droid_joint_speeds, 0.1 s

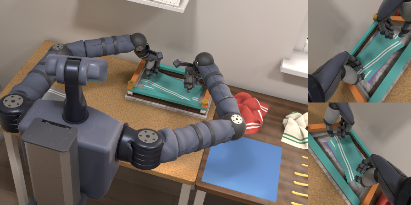R joints 82 51 -75 87 -100 69 -165, 617 -257 871, -14 0 -99, 92 37 -13, 13, tips 15 33 125, 21 61 125, 4 61 125, -13 62 122, -28 64 109. L joints 89 3 -85 62 71 -68 40, 641 -87 868, -14 0 -99, -92 38 13, 13, tips 15 -33 124, 21 -61 125, 4 -61 125, -13 -62 122, -28 -63 109. Torso joints 559. Base. Camera -839 -427 2144, 71 15 -69, 28 -96 8

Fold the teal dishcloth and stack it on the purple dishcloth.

[-0.11, -0.03, 0.08, -0.05, -0.06, -0.01, -0.04, 0.87, 0.000, 0.000, 0.000, 0.000, 0.000, 0.000, 0.000, 0.000, 0.000, 0.000, 0.000, 0.000, 0.000, 0.000, 0.000, 0.04, 0.00, -0.17, -0.02, 0.11, 0.13, 0.03, 0.86, 0.000, 0.000, 0.000, 0.000, 0.000, 0.000, 0.000, 0.000, 0.000, 0.000, 0.000, 0.000, 0.000, 0.000, 0.000, 0.038, 0.000, 0.000, 0.00]
